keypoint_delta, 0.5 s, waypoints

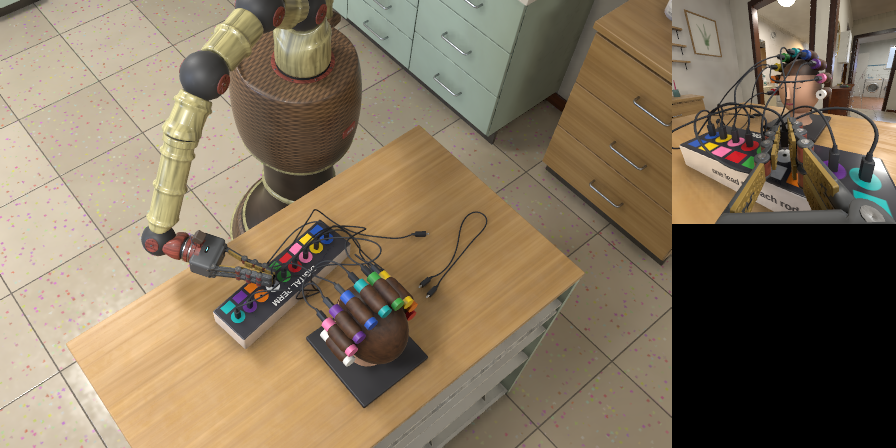R -130 1486 844, 95 7 -31, -31 -1 -95, 12. Base. Camera 2437, 2 83 56, 100 -2 0

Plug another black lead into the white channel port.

R500509500496500489503500511 B500500500
